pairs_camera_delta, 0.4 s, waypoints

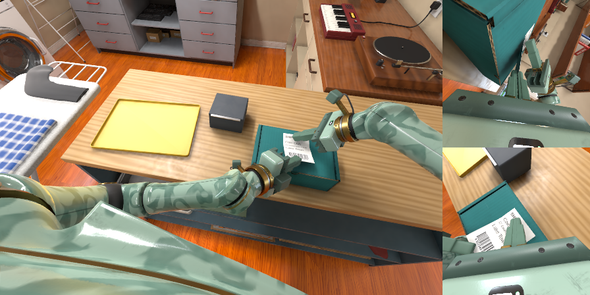R 228 -32 569, -55 10 83, 58 -67 46, 0. L 196 36 508, 82 -27 51, 9 -82 -56, 0. Base. Head 22 56. Camera 1384, 0 -56 -83

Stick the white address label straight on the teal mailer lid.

R: position x=+0 y=+2 z=+2 rotation rx=-0.2 ry=+0.1 rz=+0.0 | L: position x=+0 y=+0 z=+1 grip=+10 | base forward=+0 left=+0 turn_left=+0.0
